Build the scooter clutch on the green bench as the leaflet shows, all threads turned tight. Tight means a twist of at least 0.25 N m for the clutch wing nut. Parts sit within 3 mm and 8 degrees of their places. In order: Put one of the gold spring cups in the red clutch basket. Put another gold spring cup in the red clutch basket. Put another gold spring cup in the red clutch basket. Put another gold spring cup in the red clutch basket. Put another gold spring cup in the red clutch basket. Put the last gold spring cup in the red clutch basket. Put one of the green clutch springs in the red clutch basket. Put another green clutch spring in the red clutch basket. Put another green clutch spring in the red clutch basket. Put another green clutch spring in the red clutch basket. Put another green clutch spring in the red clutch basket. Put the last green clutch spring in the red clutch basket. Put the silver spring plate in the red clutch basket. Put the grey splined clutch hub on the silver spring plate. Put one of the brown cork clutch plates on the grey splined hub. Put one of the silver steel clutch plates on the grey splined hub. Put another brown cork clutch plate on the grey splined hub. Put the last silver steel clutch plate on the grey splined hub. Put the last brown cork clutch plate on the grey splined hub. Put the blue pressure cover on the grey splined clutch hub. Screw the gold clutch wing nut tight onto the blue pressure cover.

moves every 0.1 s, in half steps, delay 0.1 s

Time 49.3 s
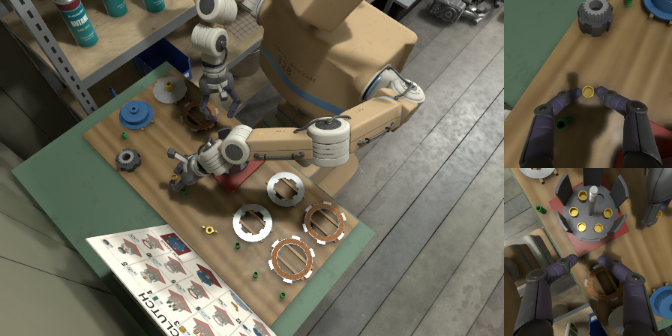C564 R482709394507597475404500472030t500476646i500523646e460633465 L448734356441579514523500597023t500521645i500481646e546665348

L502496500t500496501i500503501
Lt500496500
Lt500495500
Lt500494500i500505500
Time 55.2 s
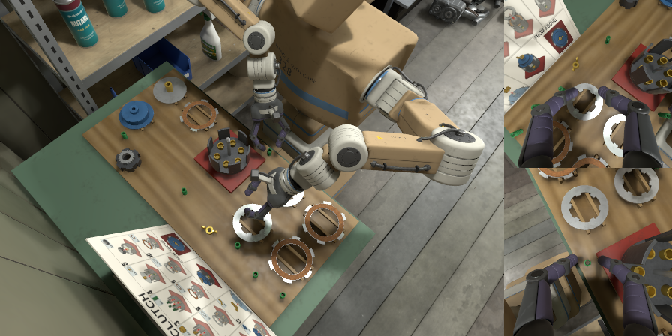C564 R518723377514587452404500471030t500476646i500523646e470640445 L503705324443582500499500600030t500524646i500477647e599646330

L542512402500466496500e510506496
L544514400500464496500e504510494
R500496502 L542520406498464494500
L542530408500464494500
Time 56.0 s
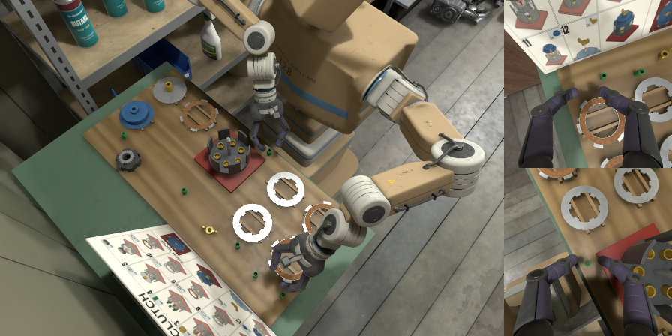C564 R518722377514587452404500471030t500476646i500523646e470640445 L522717282456586475449500586031t500524646i500477647e602652326

L512520476498488498500
hold
L500498502500498500500
L500496504
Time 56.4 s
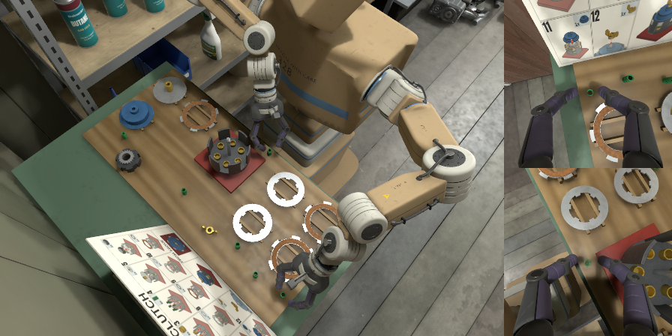C564 R518722377514587452404500471030t500476646i500523646e470640445 L525722274460587470441500580031t500524646i500477647e600655325

hold
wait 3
L500496504
R498498504 L498496506
hold
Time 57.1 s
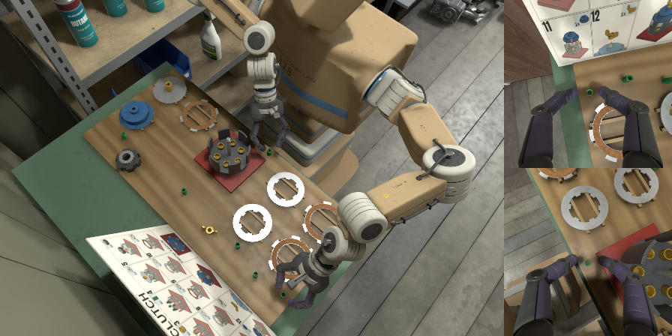C564 R518722377514587452404500471030t500476646i500523646e470640445 L525722275460587470440500580031t500524646i500477647e600655325

hold
hold
R500514506
R498530510t500503499i500496499
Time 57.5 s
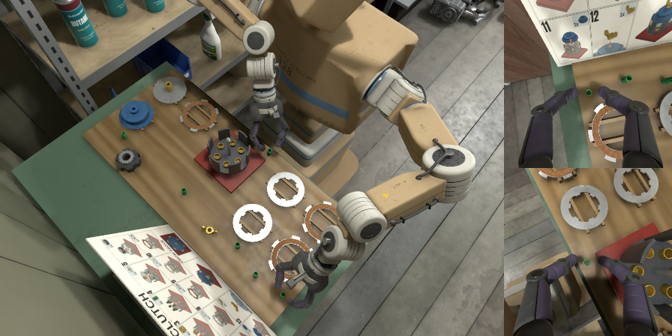C564 R518723378514587452404500471030t500476646i500523646e470640445 L525722275460587470440500580031t500524646i500477647e600655325

R498538510t500503500i500498500
R500534506t500502500i500496500
R500520504t500501501i500500501
Rt500502500i500496500
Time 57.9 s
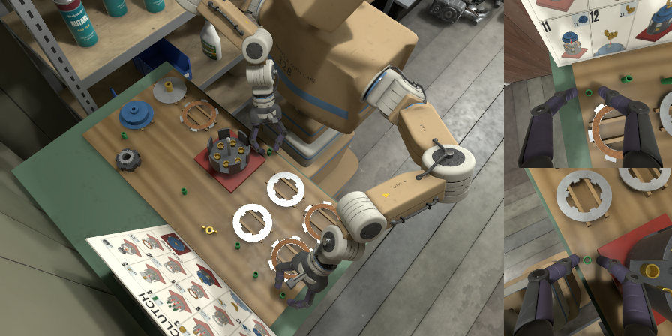C564 R517731379514587452404500471025t500479646i500520646e469644443 L525722275460587470440500580031t500524646i500477647e600655325

R500498502t500499500i500501500
Rt500505500i500496500
Rt500504500i500496500
Rt500504500
Rt500504500i500496500
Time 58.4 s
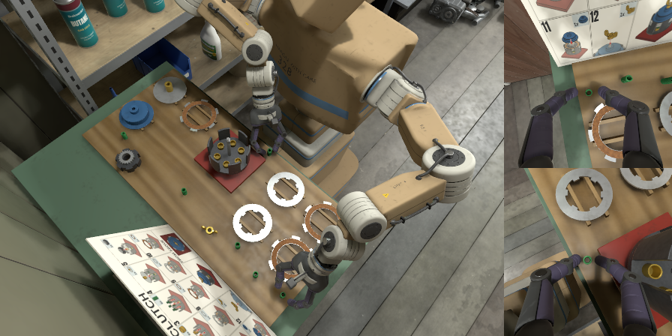C564 R517731379514587452404500471018t500482646i500517646e469645442 L525722275460587470440500580031t500524646i500477647e600655325

Rt500504500i500496500
Rt500504500i500496500
Rt500499500i500499500
Rt500503499i500495498
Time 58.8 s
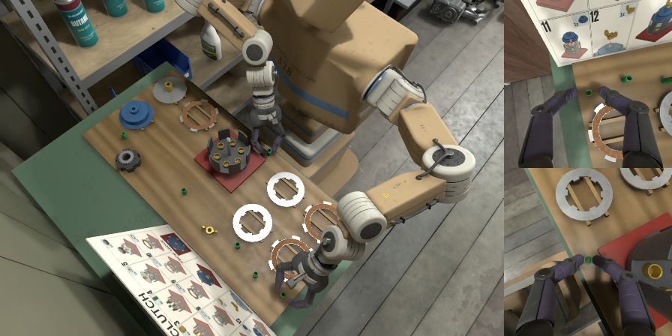C564 R517731379514587452404500471011t500486646i500514647e469645442 L525722275460587470440500580031t500524646i500477647e600655325

Rt500506497i500491496
Rt500508497i500490496
R500494504t500508497i500490496
R500474504
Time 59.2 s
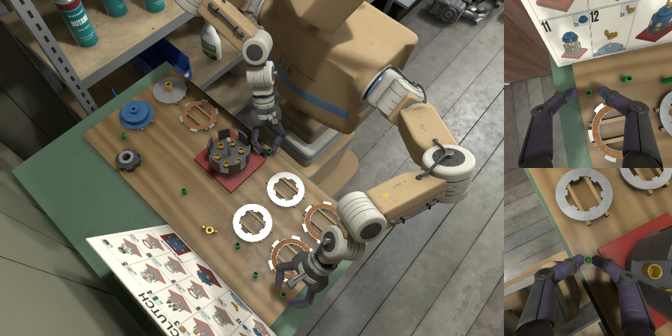C564 R517731379514587452404500471009t500487645i500513646e469645442 L525722275460587470440500580031t500524646i500477647e600655325

R498450502
R498424502e506460532
R494408502500502500500
R482402504500506500500
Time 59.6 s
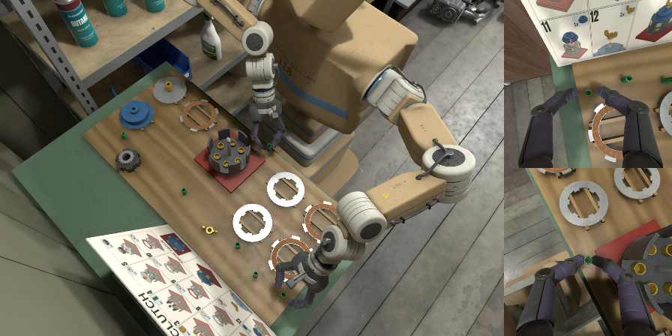C564 R517722379514587452404500471009t500487645i500513646e469639446 L525722275460587470440500580031t500524646i500477647e600655325

R462408506500514500500
R438428508500522500500
R424456508500528500500
R422490500500530500500
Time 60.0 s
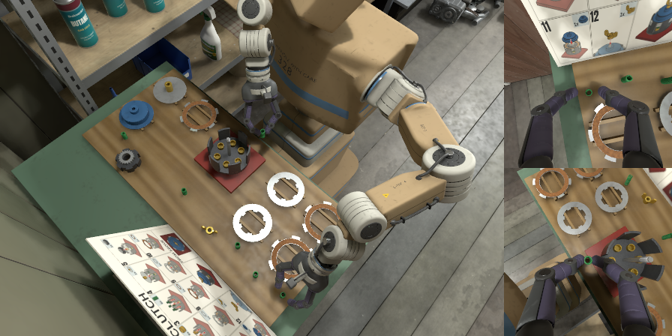C564 R509704379510587451402500480009t500487645i500513646e469632457 L525722275460587470440500580031t500524646i500477647e600655325

R436522492500526500500
R464548486
R490558484500506500500
R502554490
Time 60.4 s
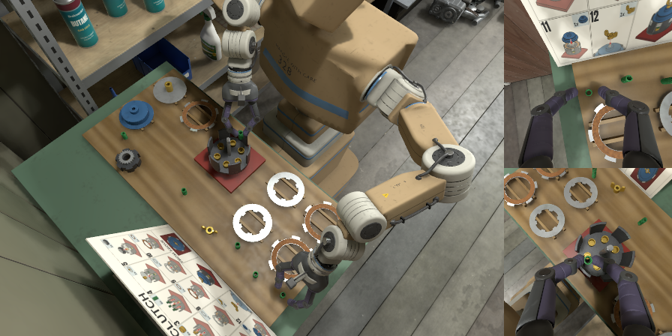C564 R496707377502587450400501497009t500487645i500513646e465634457 L525722275460587470440500580031t500524646i500477647e600655325

R504542494
R502522500
R502508502
hold
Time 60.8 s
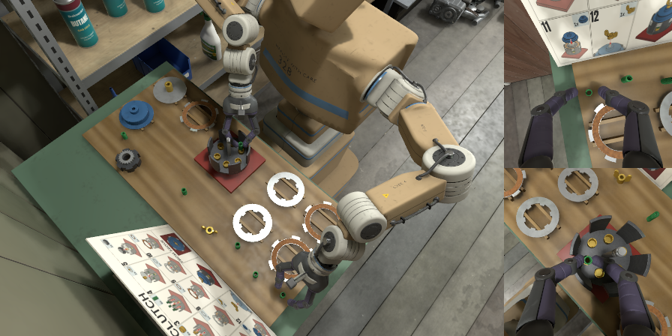C564 R496716375501587450400500499009t500487645i500513646e464638452 L525722275460587470440500580031t500524646i500477647e600655325

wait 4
R500498502
R502500502
R502504502
R502508504
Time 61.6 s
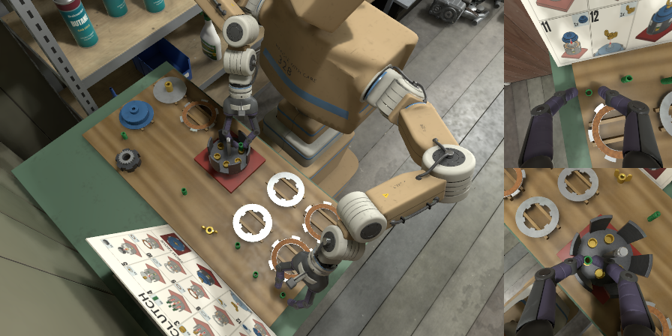C564 R496717375501587450400500499009t500487645i500513646e464639452 L525722275460587470440500580031t500524646i500477647e600655325

R500510504
R500510504
R500508502e502502496
R500508502
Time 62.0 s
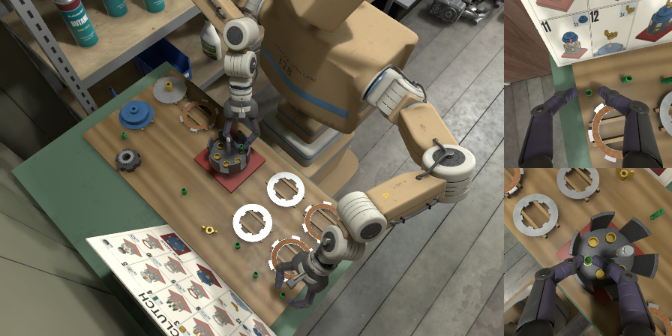C564 R496719375501587450400501499009t500487645i500513646e464640451 L525722275460587470440500580031t500524646i500477647e600655325

R500508504
hold
hold
hold
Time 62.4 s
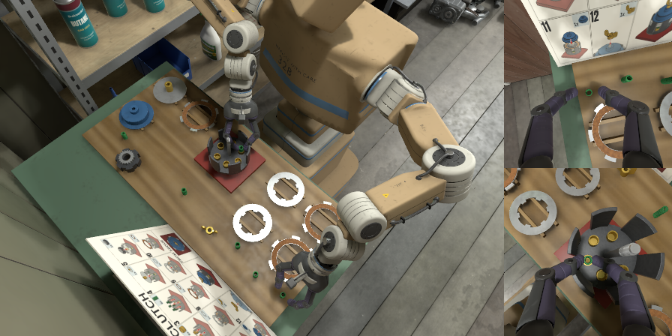C564 R496721375501587450400500499009t500487645i500513646e464640450 L525722275460587470440500580031t500524646i500477647e600655325

Rt500505498i500493497 L502514504t500499500i500501500
Rt500501499i500498499 L502530504t500496499i500506499
Rt500499500i500501500 L500538504t500497500i500503500
R500494502t500497500i500503500 L500534504t500497499i500505499
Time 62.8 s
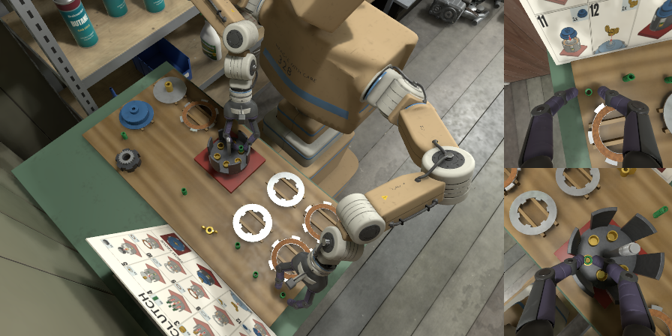C564 R496721375501587450400500499010t500487645i500513646e464640450 L525726275460587470440500580028t500523646i500478646e600656324

R500476506t500496500i500504500 L500520504t500497500i500503500
R500454510 Lt500496500i500504500
R500436514t500497500i500503500 Lt500497501i500503501
R498424514 Lt500496501i500504501
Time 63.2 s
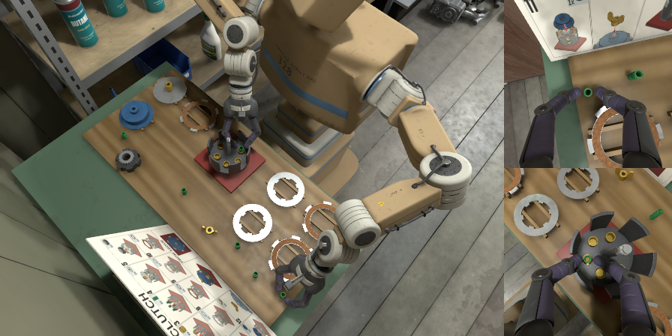C564 R496717376501587450400500499017t500483645i500517646e464638452 L525731275460587470440500580019t500518645i500483646e600659323

R496412512 Lt500496500i500504500
R488410504498498500500t500495500i500505500 Lt500495500i500506500
R466440482496496500500 Lt500495500i500506500
R440482458494496500500 L500492504t500498499i500504498
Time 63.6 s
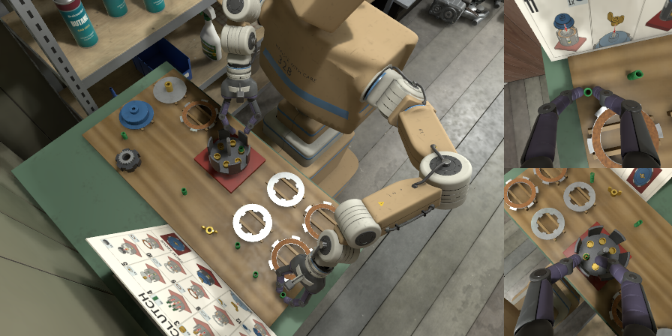C564 R495700377501586449400500498022t500480646i500519646e466631460 L525731275460587470440500580011t500514646i500486647e600659323

R426512444494496500500 L498474510t500495497i500509495
R424526440492496500500 L496452520t500493496i500512494
R426534442492496502500 L488434546
R428540446492496502500 L482434570t500492497
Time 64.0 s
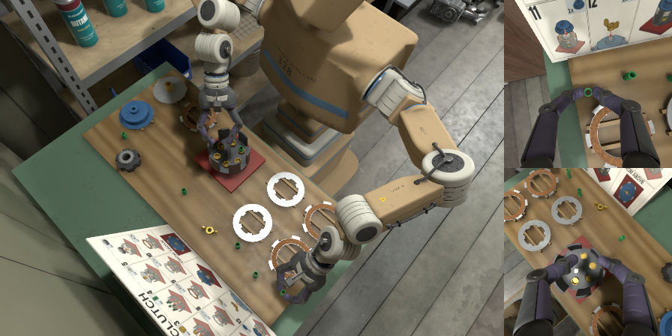C564 R481700366504584446400501495030t500476646i500523646e462636457 L524726277460587470440500580009t500513646i500488646e601656324

R430546446492496500500 L476446590
R432552450492496500500 L472464596
R436558454492496500500 L472472600e478468520
R442562458492496500500 L472474602500502500500
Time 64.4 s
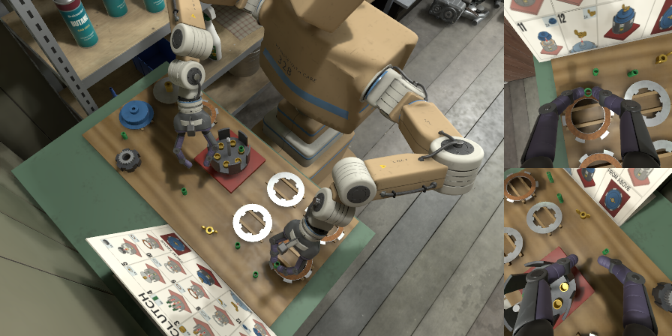C564 R466710354505582443400500491030t500476646i500523646e458646450 L519716294460586470440500580009t500513646i500488646e600649328

R454554468492496500500 L472474604
R468542478 L472474604
R484522492496500500500 L474476602
R494508498 L472474606
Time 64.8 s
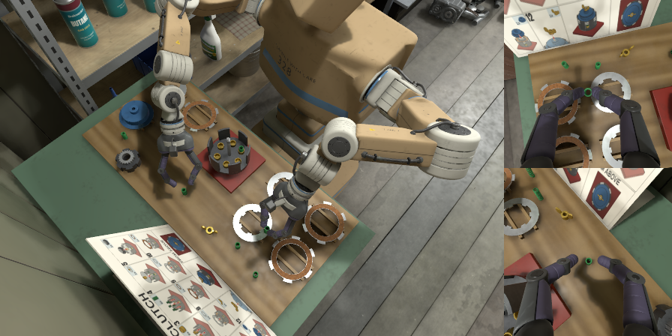C564 R456721346507579440401500488030t500476646i500523646e455657445 L513711315460586470441501580009t500513646i500488646e595642332

L472474602
L472476602e450464546
L472476602
L472474602
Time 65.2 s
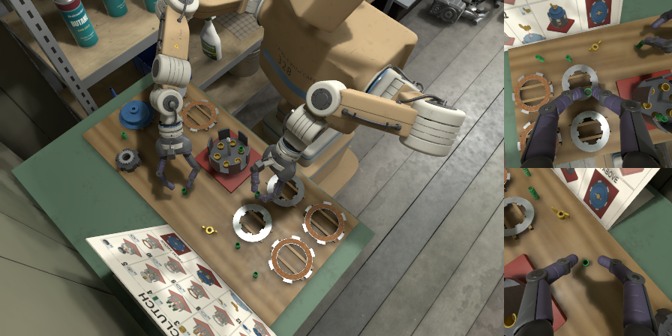C564 R455722346507579439401500488030t500476646i500523646e455658445 L507706336460586470441501580009t500513646i500488646e585635341

L472474602
L472480598
L470498590
L470520574502502500500
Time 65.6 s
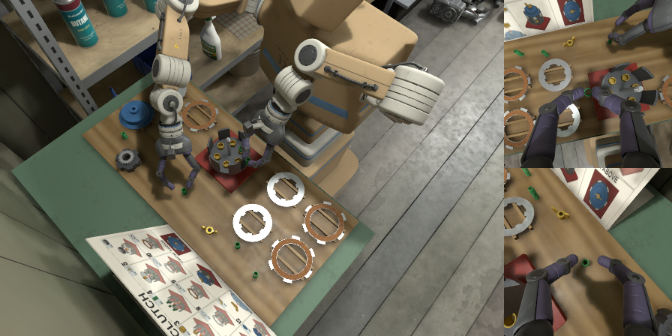C564 R455723346507579439401500489030t500476646i500523646e455658445 L501701357460586470441501580009t500513646i500488646e575628354

L476546540
L484562512
L490560498e470526492
L496544496
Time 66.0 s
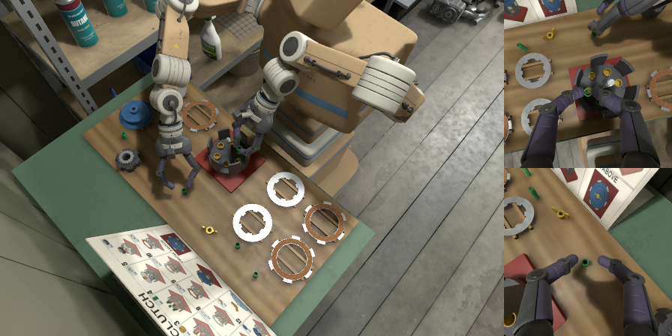C564 R455723346507579439401500489030t500476646i500523646e455658445 L495710367460587470441500581009t500513646i500488646e564631358

L500524498
hold
L502500500
hold
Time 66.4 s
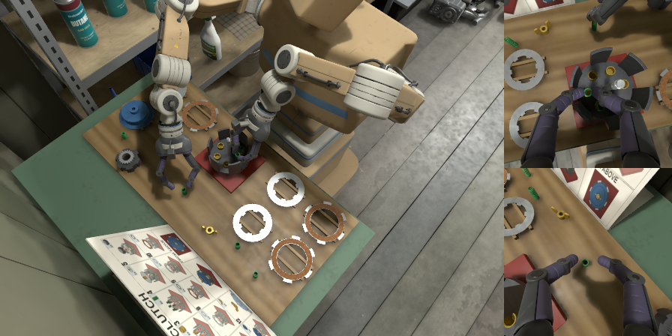C564 R455722346507579439401500489030t500476646i500523646e455658445 L495717366460587471441500581009t500513646i500488646e562634358

hold
hold
L502496502
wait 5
R504496502 L502498500
hold
hold
L502498500
hold
hold
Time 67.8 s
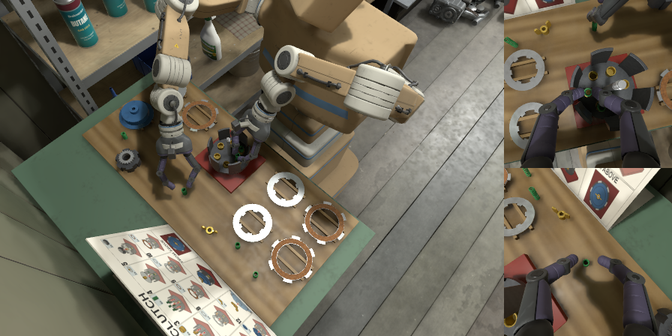C564 R455722346507579439401500489030t500476646i500523646e455658445 L495717366460587471441500581009t500513646i500488646e562634358

L504500500
L504502500
L502506500
L502508500
L502510502
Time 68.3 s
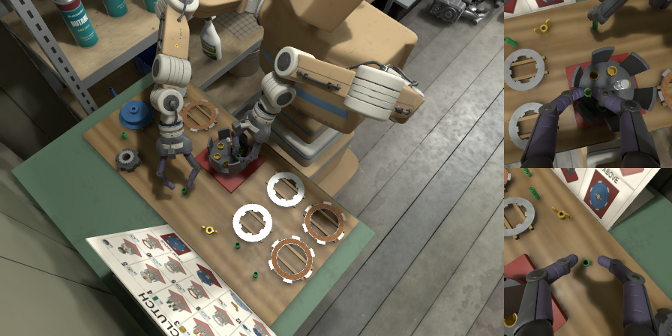C564 R455722346507579439401500489030t500476646i500523646e455658445 L495718366460587471441500581009t500513646i500488646e562634357

L502510502
L502510502
L502508500
L502506500
